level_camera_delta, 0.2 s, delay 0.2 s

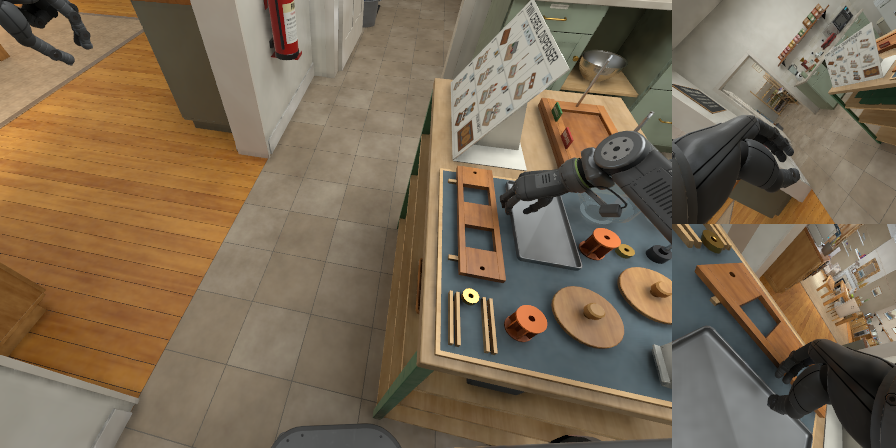R 400 514 436, 11 98 19, -97 7 22, 22, tips 12 22 104, 20 56 106, 5 57 105, -8 34 56, -18 33 50. L -348 178 432, 10 93 36, -47 36 -81, 16, tips 13 -25 105, 20 -53 105, 5 -54 106, -8 -34 55, -18 -33 50. Base. Head -2 52. Camera 560, 0 79 61, 100 0 0

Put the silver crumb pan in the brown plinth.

R500522504500500500501t500500500m500499500l500500500 L500500500500500500501t500500500i500500500m500500500r500500500l500500500 B500500500
